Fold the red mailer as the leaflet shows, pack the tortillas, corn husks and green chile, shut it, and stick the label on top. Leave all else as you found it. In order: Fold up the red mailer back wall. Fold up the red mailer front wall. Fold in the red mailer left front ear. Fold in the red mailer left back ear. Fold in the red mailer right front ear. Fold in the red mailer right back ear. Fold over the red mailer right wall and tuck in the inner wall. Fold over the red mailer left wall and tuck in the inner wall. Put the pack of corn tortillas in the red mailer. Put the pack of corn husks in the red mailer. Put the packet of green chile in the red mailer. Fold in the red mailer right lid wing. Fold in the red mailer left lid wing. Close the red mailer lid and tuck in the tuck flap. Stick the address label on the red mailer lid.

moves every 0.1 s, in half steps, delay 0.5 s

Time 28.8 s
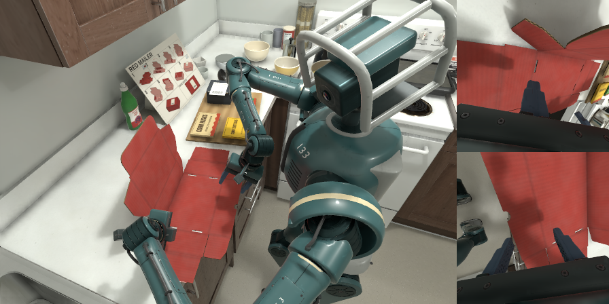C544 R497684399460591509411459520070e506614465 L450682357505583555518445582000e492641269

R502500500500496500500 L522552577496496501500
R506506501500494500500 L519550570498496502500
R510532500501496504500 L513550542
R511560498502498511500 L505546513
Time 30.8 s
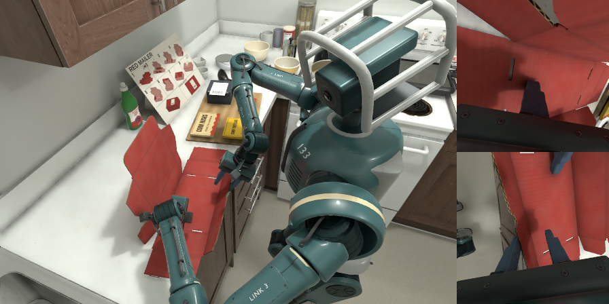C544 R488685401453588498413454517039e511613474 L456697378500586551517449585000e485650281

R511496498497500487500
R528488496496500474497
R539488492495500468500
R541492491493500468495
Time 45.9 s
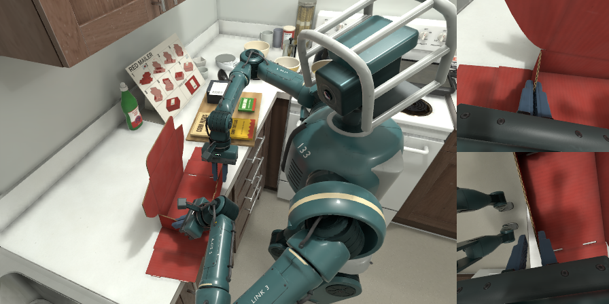C544 R488680405496598479403501523018e519615485 L452689367428565523530499595003e488653279

R520540546489524477500
R513552523493526476500
R505558503497530477500
R493556496498532481500
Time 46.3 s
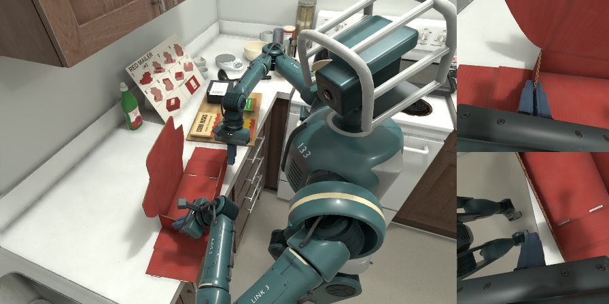C544 R499676420494594465409509541000e543617502 L452689367428565523530499595003e488653279

R468538507501534488500
R442516522502536492500e480496496
R432504521501538494500
R432500511501538494500
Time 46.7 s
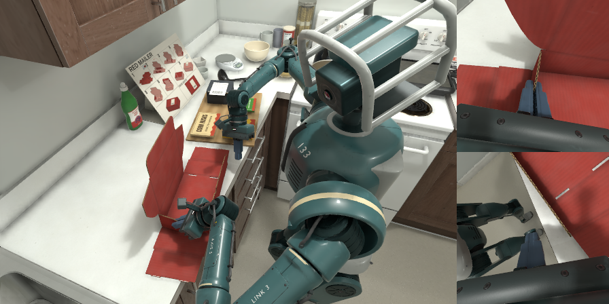C544 R505684430501590457421527555000e556623507 L452689367428565523530499595003e488653279

R434500503500536492500
R437500496498536489500
R443500481499536487500
R451500462497534485500
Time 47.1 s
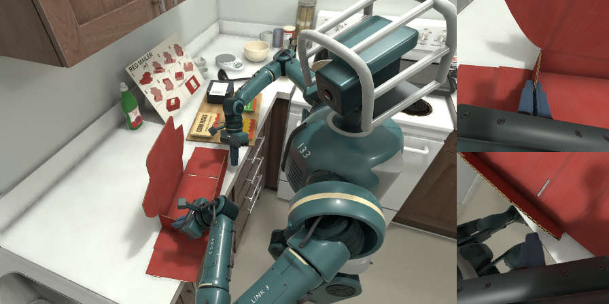C544 R501692431500590457438534571000e552625506 L452689367428565523530499595003e488653279

R466500451497534485500e448494474
R482502445497534485500e455492473
R495500433495534485500e459490474
R507502432497532485500
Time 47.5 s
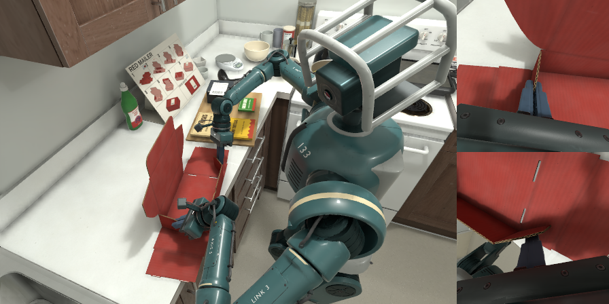C544 R486692433493590458465537586000e545625503 L452689367428565523530499595003e488653279

R523502442497528487500 L502524498
R531502456498522491500
R522500476499512496500
R506500491498504498500
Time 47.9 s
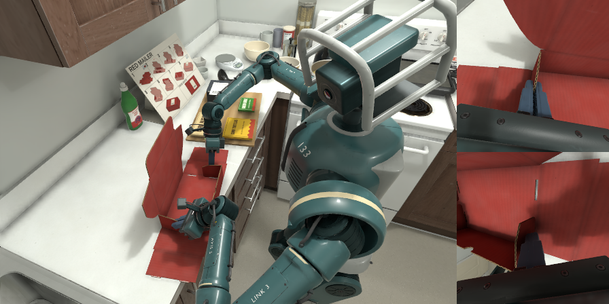C544 R479692424493591458492541591000e534624498 L451689366428565522529500596003e488653279

R500502498 L502524498
hold
R498496500
R495472503498500500500
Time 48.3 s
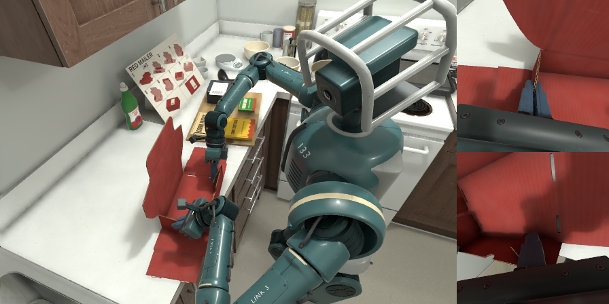C544 R483692411492591458515542589000e528622494 L451689366428565522529500596003e488653279

R490446506496500501500
R482432516493500503500
R475434529489500502500e527482516
R473454557485500503500e547500529
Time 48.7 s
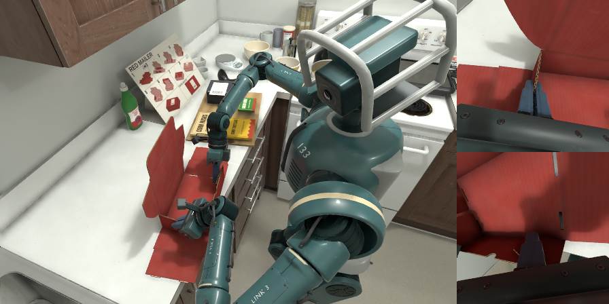C544 R484692410492590458517543589000e528622494 L452689366428565523530500595003e488653279

R473476582483500502500e560518536
R474492597481500502500e560522532
R471496600481500504500
R467498599481500504500
